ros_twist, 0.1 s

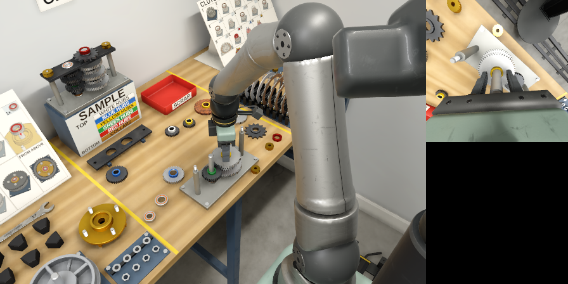R 432 -176 85, 0 0 -100, -71 70 0, 42. Base. Camera -32 361 816, 49 -52 -70, -75 -66 -3

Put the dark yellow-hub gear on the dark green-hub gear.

twist: {linear: {x: 0.094, y: 0.048, z: 0.141}, angular: {x: 0.00, y: 0.00, z: 0.00}}
gripper: {position: 0.042}
cmd_vel: {linear: {x: 0.000, y: 0.000}, angular: {z: 0.00}}
